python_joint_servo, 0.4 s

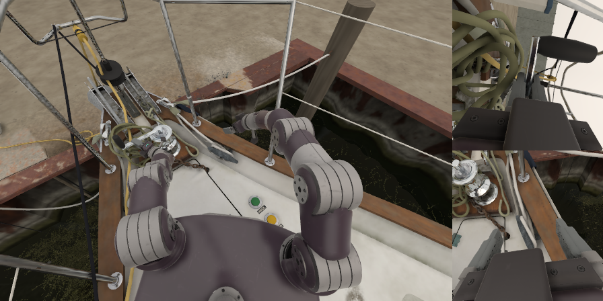R joints -14 45 48 42 75 26 -101, 631 48 363, 44 53 -72, 77 -64 0, 94. L joints 24 107 22 16 48 -66 64, 547 573 248, 39 92 2, 1 -2 100, 13. Torso joints 200. Camera 15 14 1064, 55 6 -83, 12 -99 0
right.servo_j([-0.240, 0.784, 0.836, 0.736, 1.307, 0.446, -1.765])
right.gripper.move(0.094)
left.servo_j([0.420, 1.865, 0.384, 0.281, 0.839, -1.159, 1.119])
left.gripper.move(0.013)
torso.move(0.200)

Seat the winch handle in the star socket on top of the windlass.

right.servo_j([-0.239, 0.780, 0.834, 0.741, 1.303, 0.447, -1.761])
left.servo_j([0.425, 1.916, 0.330, 0.282, 0.816, -1.148, 1.115])
left.gripper.move(0.000)
torso.move(0.198)
